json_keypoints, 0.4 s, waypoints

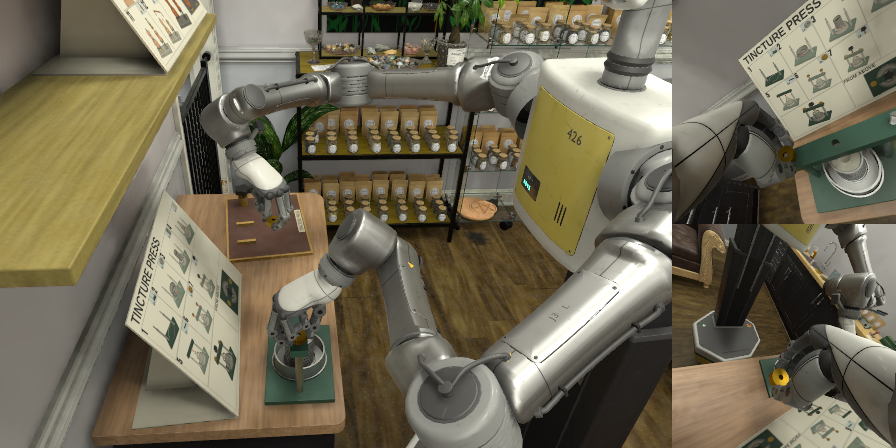R 597 -225 999, 0 0 -100, -66 75 0, 20, tips 15 31 134, 26 69 135, 6 67 135, -12 46 60. L 568 46 927, 0 0 -100, -99 -13 0, 21, tips 15 -30 134, 26 -66 135, 7 -68 135, -11 -47 60. Base. Camera 611 691 1600, -14 -82 -56, -99 15 2
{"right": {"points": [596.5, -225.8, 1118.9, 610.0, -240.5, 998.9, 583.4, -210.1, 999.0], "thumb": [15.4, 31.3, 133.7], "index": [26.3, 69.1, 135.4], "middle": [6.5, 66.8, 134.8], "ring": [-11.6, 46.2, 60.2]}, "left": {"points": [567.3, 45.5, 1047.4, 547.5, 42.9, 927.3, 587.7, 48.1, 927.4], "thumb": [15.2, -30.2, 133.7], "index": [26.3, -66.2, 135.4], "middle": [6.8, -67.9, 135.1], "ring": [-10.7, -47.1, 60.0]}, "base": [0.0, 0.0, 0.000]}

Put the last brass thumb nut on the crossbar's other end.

{"right": {"points": [577.3, -164.1, 1122.2, 587.7, -169.4, 1002.1, 564.5, -158.6, 1002.3], "thumb": [16.5, 57.8, 123.8], "index": [23.2, 54.0, 130.6], "middle": [6.1, 55.5, 130.1]}, "left": {"points": [567.6, 45.5, 1047.4, 555.1, 43.9, 927.4, 580.5, 47.2, 927.5], "thumb": [18.2, -58.2, 123.6], "index": [23.4, -53.5, 130.3], "middle": [6.4, -53.9, 129.2], "ring": [-10.7, -47.2, 60.0]}}
